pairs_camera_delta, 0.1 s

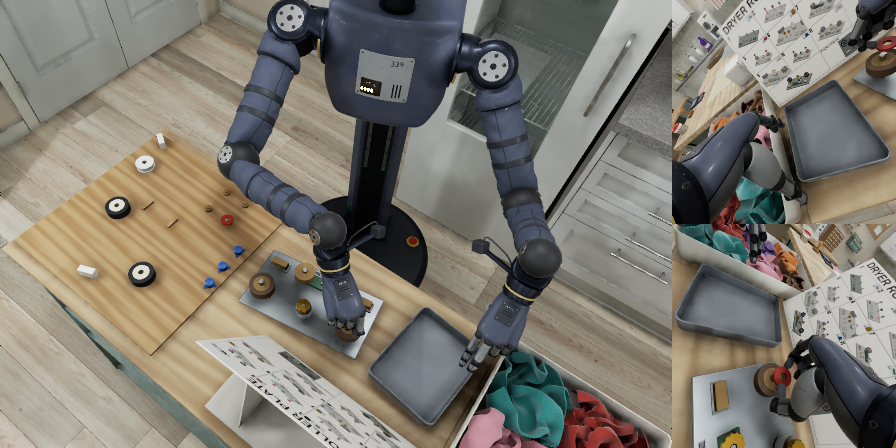R 27 201 1073, -5 58 82, 36 77 -52, 15, tips 17 25 107, 17 67 108, 6 44 67, -10 40 60, -21 40 54. L 289 236 1022, -5 57 82, 54 -68 50, 96, tips 15 12 123, 24 -105 124, 6 -106 125, -10 -40 66, -21 -39 60. Base. Camera 1075, 5 -57 -82

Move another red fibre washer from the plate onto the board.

R: position x=-19 y=-31 z=-2 rotation rx=+0.2 ry=-2.0 rz=-2.7 grip=-3 thumb thumb_x=+0 thumb_y=+1 thumb_z=-1 index index_x=+0 index_y=-3 index_z=-1 middle middle_x=+0 middle_y=+0 middle_z=+0 ring ring_x=+0 ring_y=+1 ring_z=+0 little little_x=+1 little_y=+0 little_z=+0 | L: position x=+0 y=+0 z=+0 thumb thumb_x=+0 thumb_y=+0 thumb_z=+0 index index_x=+0 index_y=+0 index_z=+0 middle middle_x=+0 middle_y=+0 middle_z=+0 ring ring_x=+0 ring_y=+0 ring_z=+0 little little_x=+0 little_y=+0 little_z=-1 | base forward=+0 left=+0 turn_left=+0.0
